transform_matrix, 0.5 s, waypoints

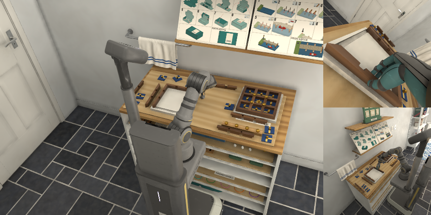R 462 101 58, 2 10 -99, 6 99 10, 13, tips 12 24 105, 18 49 106, 3 51 105. Base. Camera -837 -463 1341, 63 38 -68, 43 -90 -11
matrix: -0.998 0.062 0.018 0.462 0.063 0.993 0.099 0.101 -0.012 0.100 -0.995 0.058; gripper: 0.013; thumb: 0.012 0.024 0.105; index: 0.018 0.049 0.106; middle: 0.003 0.051 0.105
base: 0.000 0.000 0.000

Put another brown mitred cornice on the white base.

matrix: -0.998 0.062 0.019 0.462 0.063 0.998 0.027 0.104 -0.017 0.028 -0.999 0.056; gripper: 0.015; thumb: 0.012 0.023 0.105; index: 0.018 0.050 0.106; middle: 0.003 0.052 0.105
